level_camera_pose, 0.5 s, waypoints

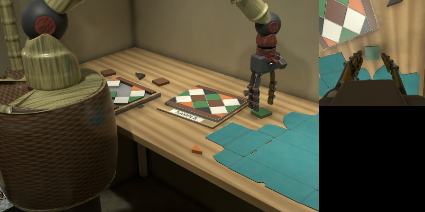R 331 658 1370, -1 100 0, 86 0 50, 65. Base. Camera 709, -2 43 90, 100 5 0
R583665593499600500586500550065 B500500500

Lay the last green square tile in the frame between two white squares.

R583669593500600501585500552065
